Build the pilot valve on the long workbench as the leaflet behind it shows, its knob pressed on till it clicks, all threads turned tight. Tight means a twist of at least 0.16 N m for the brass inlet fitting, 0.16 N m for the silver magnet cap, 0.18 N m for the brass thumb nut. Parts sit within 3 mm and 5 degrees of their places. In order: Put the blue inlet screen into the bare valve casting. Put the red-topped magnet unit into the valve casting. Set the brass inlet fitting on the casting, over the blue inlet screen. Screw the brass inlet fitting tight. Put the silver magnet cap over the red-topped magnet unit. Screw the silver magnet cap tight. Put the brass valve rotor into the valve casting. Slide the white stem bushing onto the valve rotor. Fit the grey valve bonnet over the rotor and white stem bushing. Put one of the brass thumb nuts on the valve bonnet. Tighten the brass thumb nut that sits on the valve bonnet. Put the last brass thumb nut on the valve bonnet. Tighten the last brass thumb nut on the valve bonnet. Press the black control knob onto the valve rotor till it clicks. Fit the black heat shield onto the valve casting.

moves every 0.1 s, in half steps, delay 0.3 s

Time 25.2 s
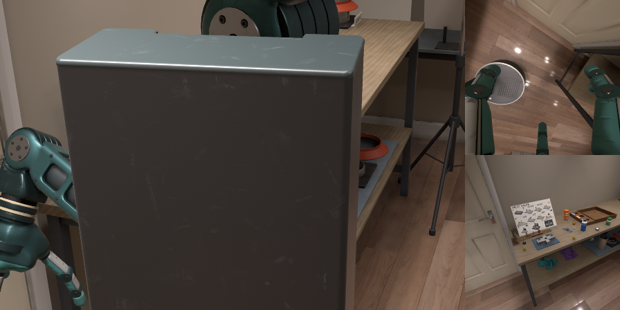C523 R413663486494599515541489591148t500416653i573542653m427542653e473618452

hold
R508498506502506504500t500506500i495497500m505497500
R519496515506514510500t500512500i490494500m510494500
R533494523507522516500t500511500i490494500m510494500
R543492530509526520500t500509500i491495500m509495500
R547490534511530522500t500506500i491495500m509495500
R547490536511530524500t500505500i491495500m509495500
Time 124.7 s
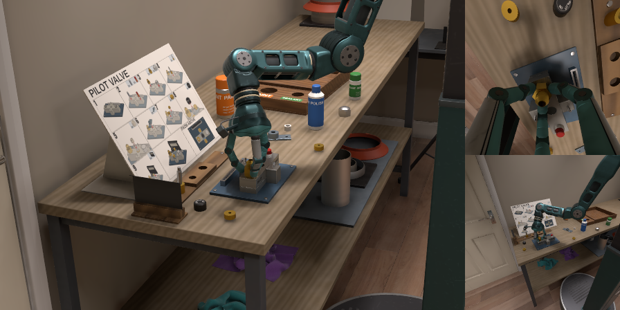C523 R503681641500600500475500597025t500478652i517510652m482510652e561624681

hold
R500498500500512500500
R500498500500522500500
R502498500500520500500
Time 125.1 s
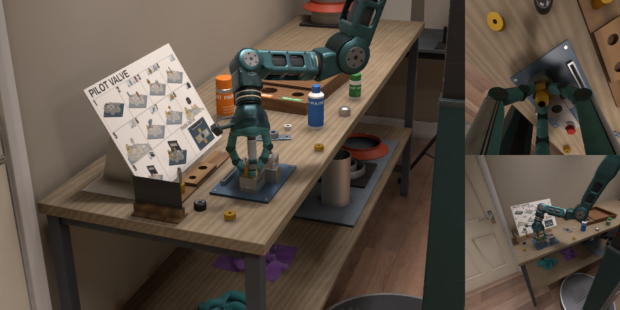C523 R504681641500600500493500600024t500479651i517510652m483510652e564625682

hold
hold
R500498500500514500500
R500498500500524500500
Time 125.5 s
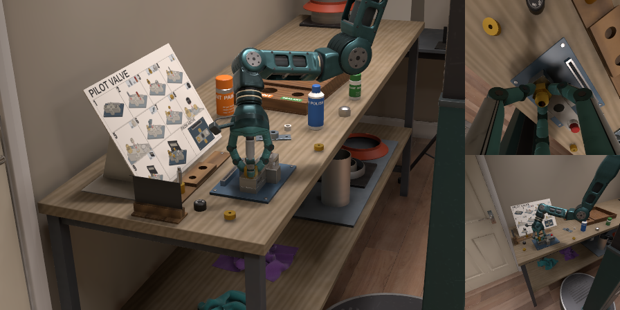C523 R504681641500600500503500600024t500479651i517510652m483510652e566626682

R502498500500520500500
hold
hold
Rt500509497i487493494m512493494
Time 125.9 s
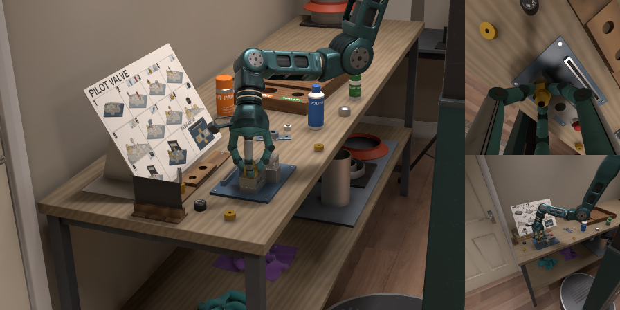C523 R504681641500600500511500599024t500479651i517510652m483510652e567626683

Rt500503499i496497498m504497498
Rt500499500i501500500m499500500
Rt500499500
Rt500498500i501501500m499501500
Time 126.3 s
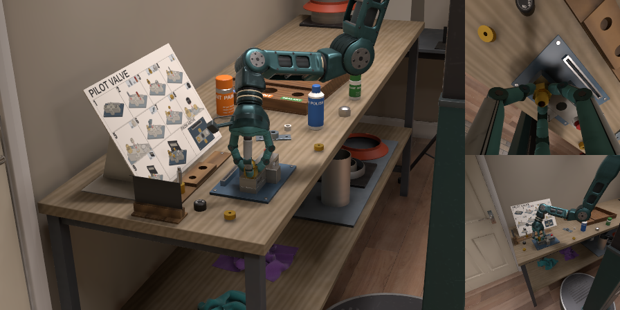C523 R504681641500600500513500599024t500478652i517510652m483510652e568626683

Rt500498500i501501500m498501500
Rt500497499i502501499m497502499
Rt500498499i502501499
Rt500500499m499501500
Rt500500501i502501501m498501501
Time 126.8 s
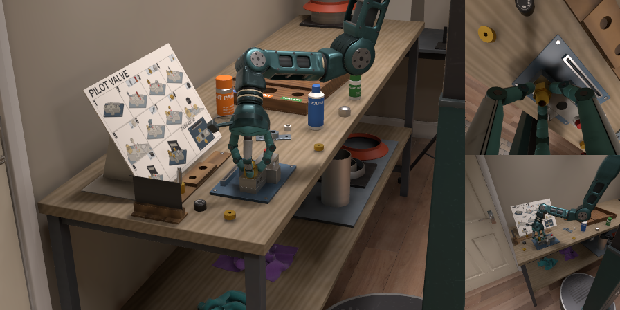C523 R504681641500600500515500599030t500476652i520512653m481511652e568626683

Rt500499501i502501501m498501501
R498498500
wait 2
Rt500499501
hold
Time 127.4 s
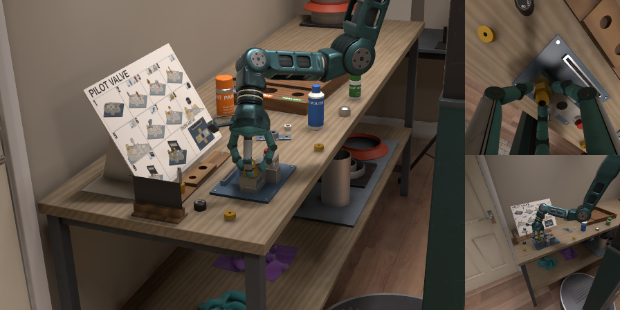C523 R504681641500600500515500599036t500474652i523513652m477513652e568626683

R502496500
R502482500
R500466502t500498500i503501500m497501500
R501450508498502504500t500495500i505503500m495503500
R501444518497504508500i505503500
R505456542493510517500
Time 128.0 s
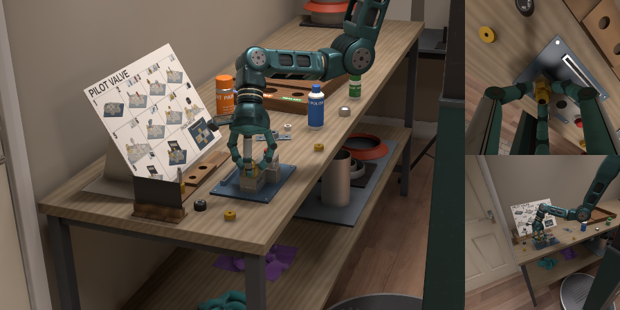C523 R504679641500600500515500599037t500472653i523513652m477513652e568626683

R507470564490516525500
R510480579488522531500
R508482584488524531500
R505482590490526529500
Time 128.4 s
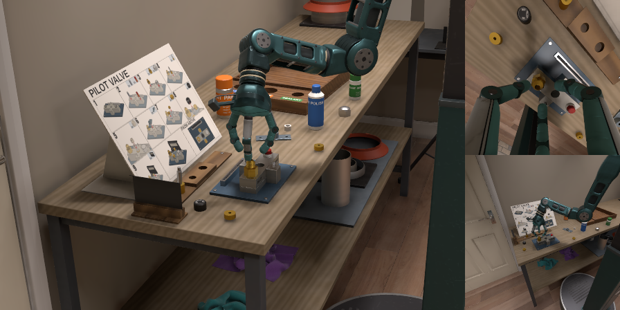C523 R504669645494600498518504598048t500468653i528516653m472516652e571627685

R497482596492528527500
R491482603496532522500
R490480607497534518500
R490480611499536514500
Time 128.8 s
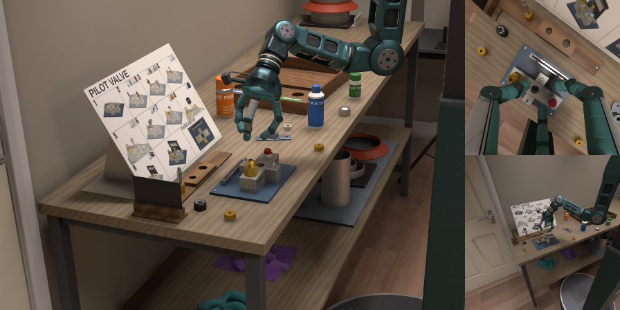C523 R505666660475596492530516594048t500467653i528516653m472516652e589630691

R494480613499538512500
R500478610501538510500
R506478610500536506500
R514480609500536504500
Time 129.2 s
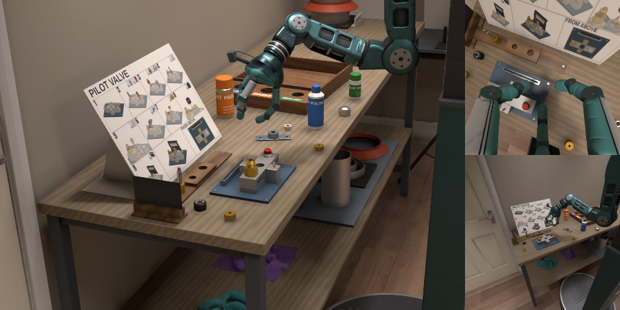C523 R503661684458591497549526583048t500467653i528516653m472516652e599629690

R520480611500538502500
R526480608502538500500
R528478608502538500500
R530478608504536502500
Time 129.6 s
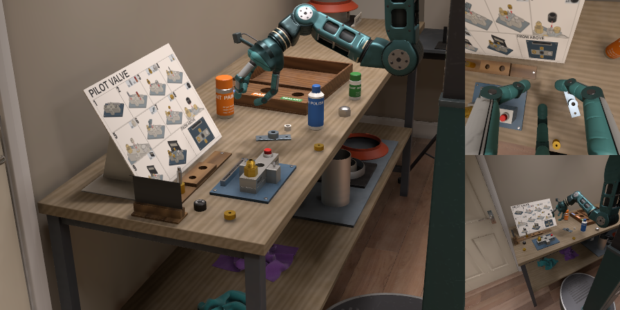C523 R504656707454588507567530568048t500467653i528516653m472516652e599629687

R532478606504536504500
R532480602506534506500
R531480592507532508500
R523484572505524508500
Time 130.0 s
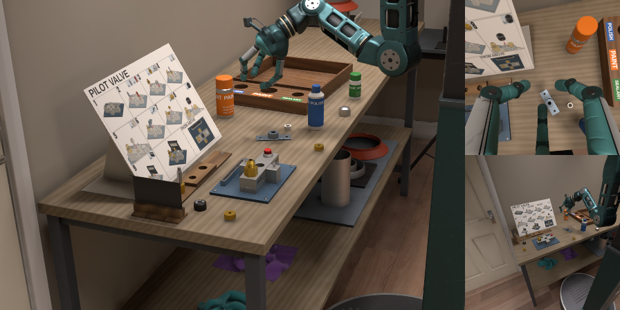C523 R509652729456588520582530548048t500467653i528516653m472516652e597629686

R518490549504516506500
R508496525
R503498508502504500500
hold
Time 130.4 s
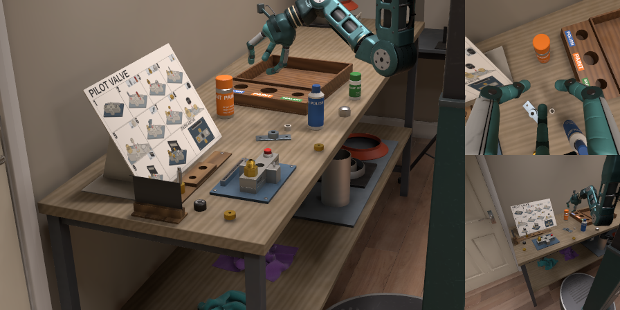C523 R515648747457585531589533532048t500467653i528516653m472516652e594629687

hold
hold
hold
R500502500
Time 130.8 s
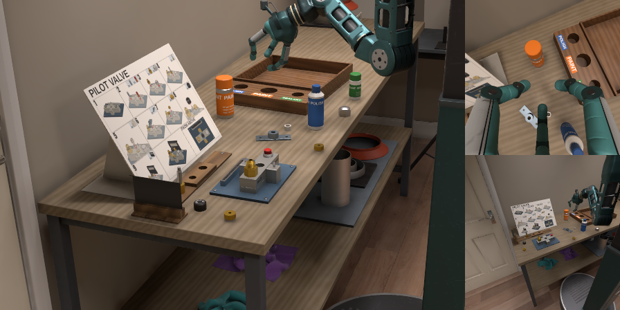C523 R517647752458584534590534528048t500467653i528516653m472516652e593629687

R500502498
R500502498
hold
hold
B496500500
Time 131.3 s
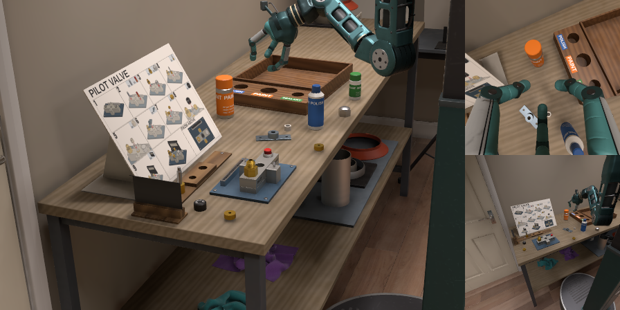C523 R517648752458584534590534527048t500467653i528516653m472516652e594629687

B484500500
B468500500
B453500499
B445500499
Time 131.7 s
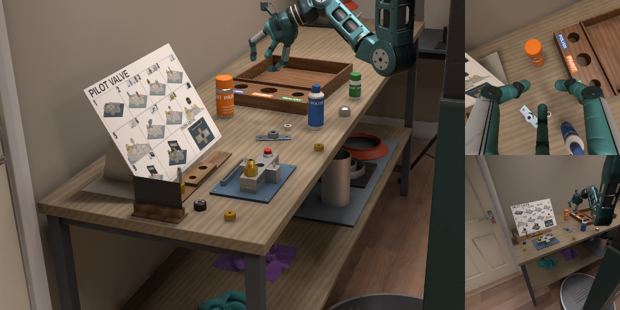C523 R517648751458584534590534527048t500467653i528516653m472516652e594629687

B443500499
B450500500
B462500500
B479500500
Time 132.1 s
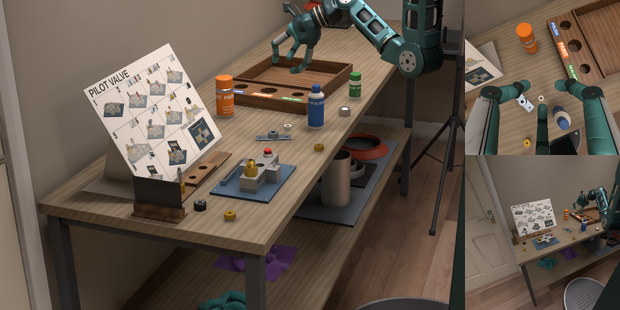C523 R532648746458584534590534527048t500467653i528516653m472516652e609629681

B494500503
B501500512
B502500525
R498500498 B500500538
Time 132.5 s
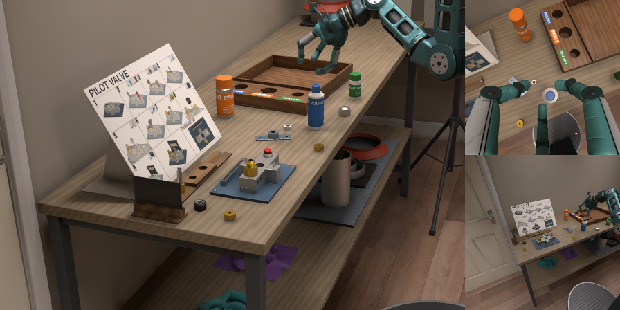C523 R549647739457583535590534527048t500467653i528516653m472516652e625629675

B500500550
B499500560
B500500568
R496502500 B500500574
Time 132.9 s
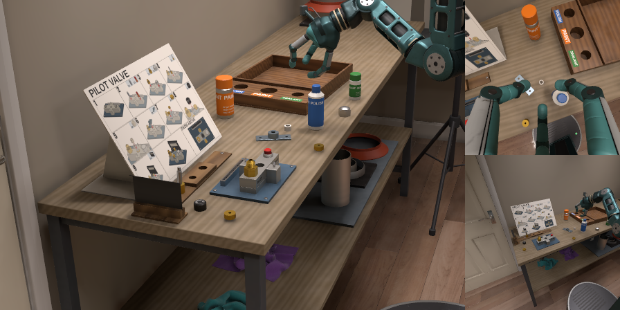C523 R542648733455584531588534534048t500467653i528516653m472516652e624629675

B500500579
B500500582
B500500583
B500500581
